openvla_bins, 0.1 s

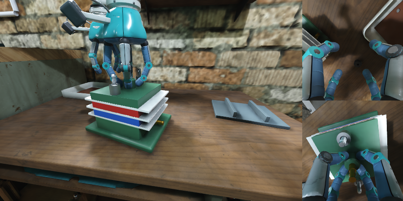R -49 -43 255, 0 93 38, -11 -38 92, 24, tips 0 -19 123, 18 0 124, 0 18 124, -19 0 123. L -141 -106 377, -1 93 37, -94 -13 31, 73, tips 0 47 124, 40 0 124, 0 -39 123, -38 0 123. Base. Head 10 22. Camera 171, 0 -93 -38

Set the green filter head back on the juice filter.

128 128 128 128 128 128 56 128 126 128 130 128 128 128 130 128 127 128 128 142 128 138 128 128 128 112 128 127 128 125 128 128 128 130 128 127 128 128 128 128 128 128 128
